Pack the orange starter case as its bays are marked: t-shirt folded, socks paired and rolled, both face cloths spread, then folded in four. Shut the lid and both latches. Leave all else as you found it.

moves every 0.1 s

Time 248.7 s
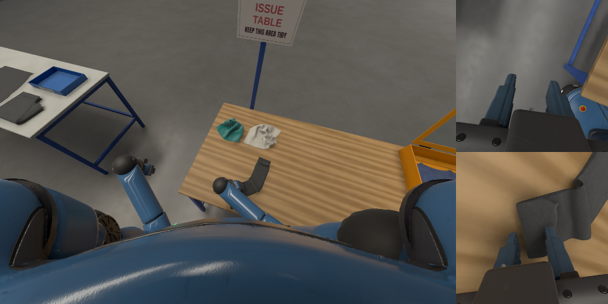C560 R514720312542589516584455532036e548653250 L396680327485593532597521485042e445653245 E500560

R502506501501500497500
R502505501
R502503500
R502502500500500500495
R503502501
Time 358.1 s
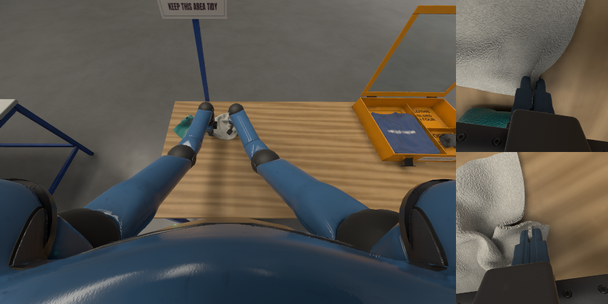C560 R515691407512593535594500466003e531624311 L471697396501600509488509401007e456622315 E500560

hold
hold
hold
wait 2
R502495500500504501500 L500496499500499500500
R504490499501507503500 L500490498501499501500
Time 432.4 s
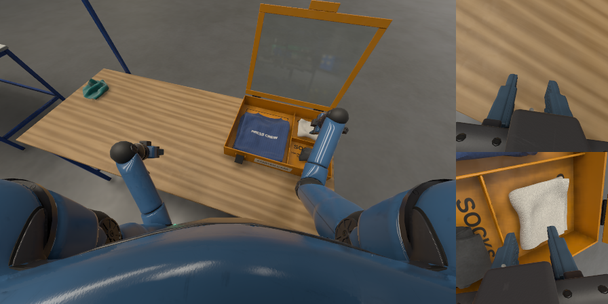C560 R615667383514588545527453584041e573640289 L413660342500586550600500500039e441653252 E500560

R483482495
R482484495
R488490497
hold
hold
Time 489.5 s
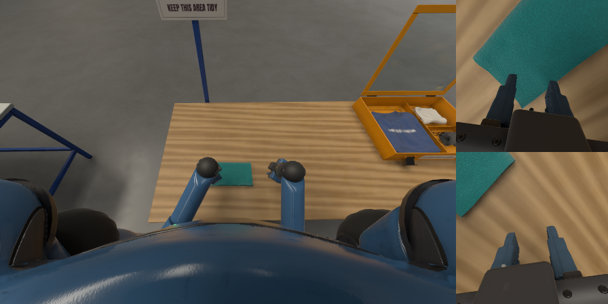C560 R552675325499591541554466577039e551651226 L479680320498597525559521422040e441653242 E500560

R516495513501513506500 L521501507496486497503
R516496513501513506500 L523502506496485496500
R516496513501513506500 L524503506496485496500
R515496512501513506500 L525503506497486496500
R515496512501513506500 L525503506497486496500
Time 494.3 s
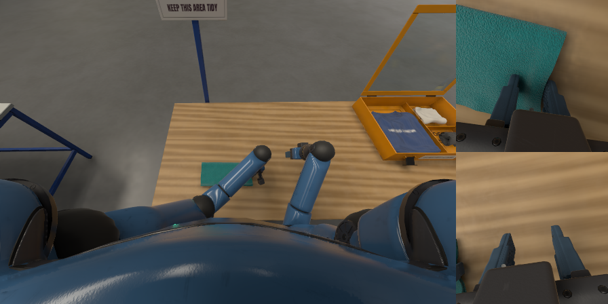C560 R578668343499590544600500502050e554653251 L524697327486599500599514501031e474644274 E500560

L498502499
L498502499500500500496
hold
L498502500500500500496
L497502500
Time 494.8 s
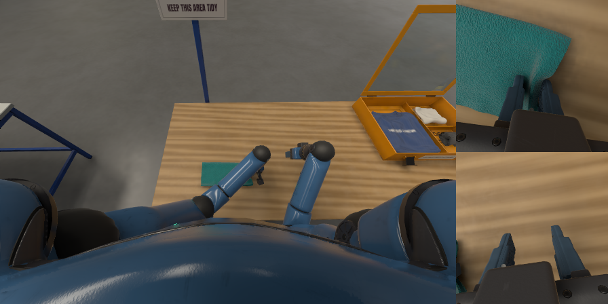C560 R578668343499590544600500502050e554653252 L524697327486599500599514501023e473644274 E500560

L497503500500500500496
L497503500
L497503500499499500496
L497503500
L497502500500500500492
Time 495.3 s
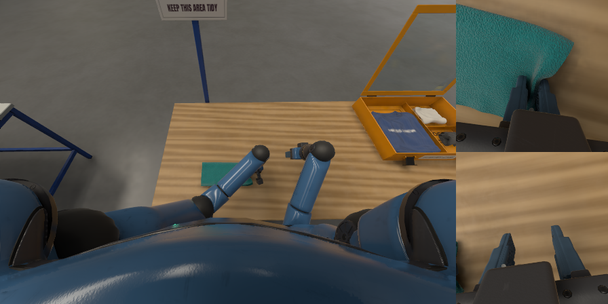C560 R578668343499590544600500502050e554653252 L523697327486599500599514502012e473644274 E500560

L496502499500500500492
L495504499500500500494
L494503499500500500495
hold
L496504500
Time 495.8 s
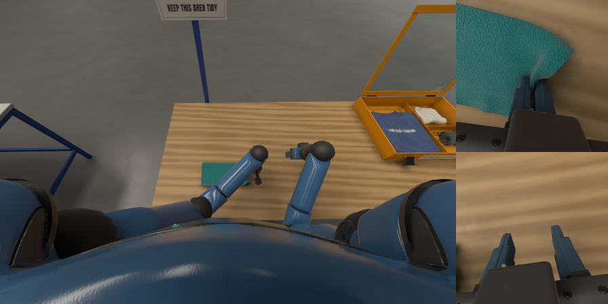C560 R578668343499590544600500502050e553653252 L521696327486599500599514502009e471645273 E500560

hold
hold
L498503499
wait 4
L495492500500500494500
L490484500501500489500
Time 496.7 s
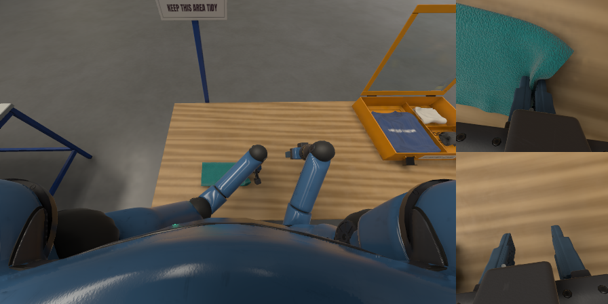C560 R578668343499590544600500502050e553653252 L520694327490599500599510502008e469646272 E500560

L487481500502500487500
L486480500502500487500
L485479499502500487500
L485479499503500488500
L484481500503501489500
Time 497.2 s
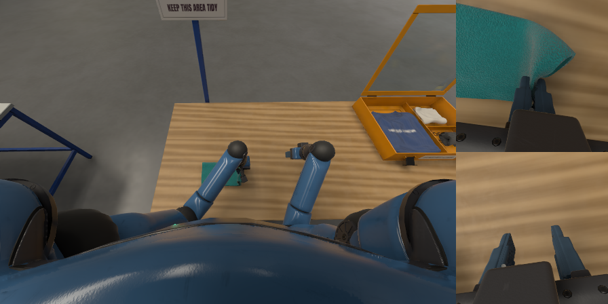C560 R578668343499590544600500502050e554653252 L513683327514599505599486501008e458650265 E500560

L483482501502501490500
L481485501502501490500
L480489500502501490500
L479494500502501490500
L479497500501501489500
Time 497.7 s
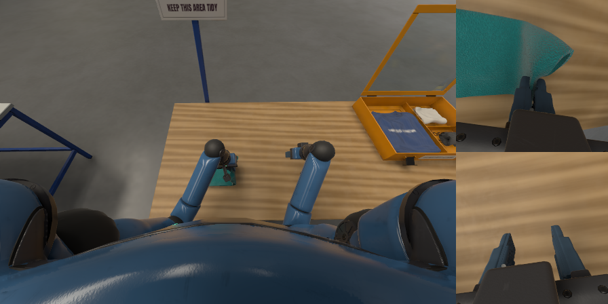C560 R578668343499590544600500502050e554653251 L502676327533594508594467498008e449653257 E500560

L478498500501501489500
L477498500501501489500
L477499500501500489500
L477500500501500490500
L477502500500501490500
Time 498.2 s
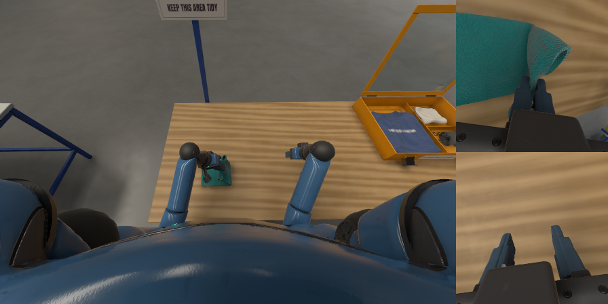C560 R578668343499590544600500502050e554653251 L490676327551585510586449497008e444653248 E500560

L478505500499501490500
L478509500497501491500
L479512500496501492500
L480514501496500493500
L481515500497500495500
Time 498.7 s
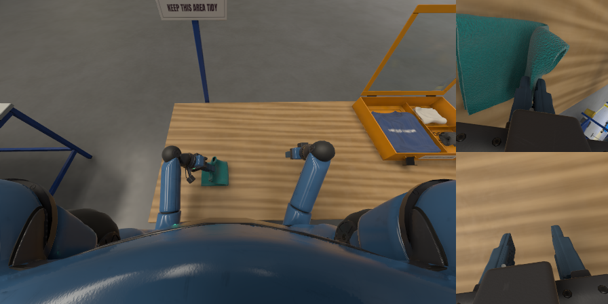C560 R578668343499590544600500502050e554653251 L478681327565576505576435499008e444653247 E500560

L483515500497500498500
L485515500497500500500
L487516500498500500500
L489516499498500500500
L494510500
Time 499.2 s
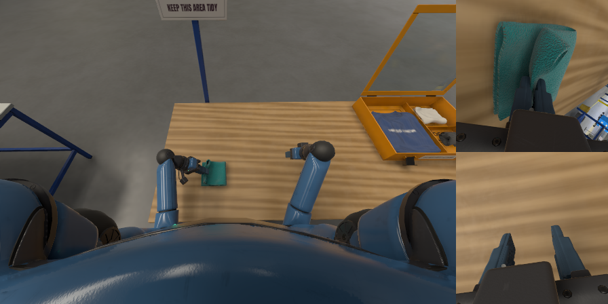C560 R578668343499590544600500502050e554653251 L470690327567574501574433501008e443653248 E500560

L498503500
hold
hold
hold
L502501500
L504502501
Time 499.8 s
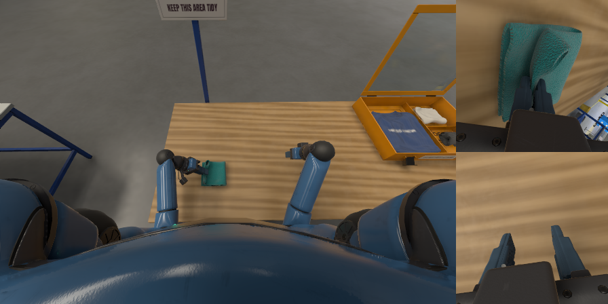C560 R578668343499590544600500502050e554653251 L470691327566575501575434501008e443653248 E500560

hold
L500500500500500499510
L499499500
L499498500500499500517
L498498500
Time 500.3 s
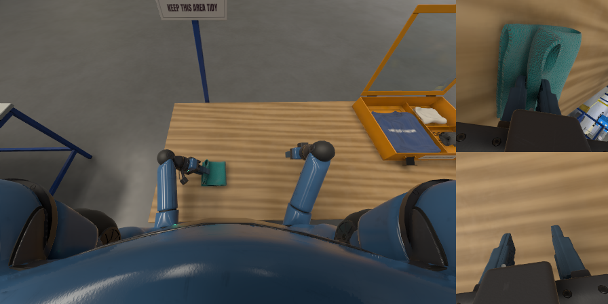C560 R578668343499590544600500502050e554653251 L470691328567574501574433502025e443653248 E500560

L497500499500500500500
L496500499
L494500500
L491500501501500501500
L488500500501500502500
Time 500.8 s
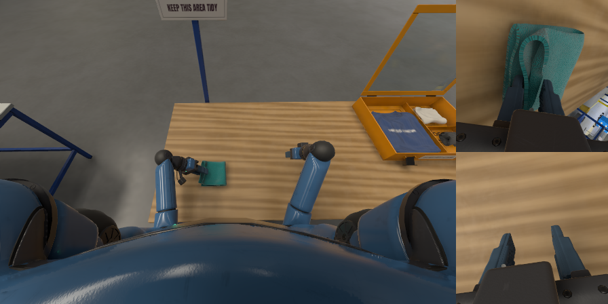C560 R578668343499590544600500502050e554653251 L467691328566575502575434501025e443653248 E500560

L487500499501500503500
L487501500501500503500
L489501500502500503500
L492500500502500504503
L494497500502500505500
